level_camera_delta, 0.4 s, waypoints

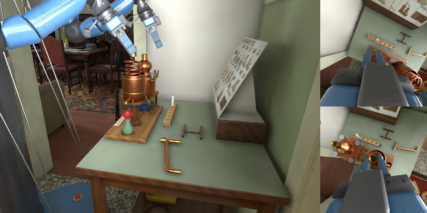R -104 80 795, 55 81 20, 33 0 -94, 26. L -4 77 1016, 42 91 2, 5 0 -100, 17. Base. Camera 1176, 1 35 94, 100 -2 0

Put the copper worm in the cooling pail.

R500556500500501500474 L500500500 B500500500
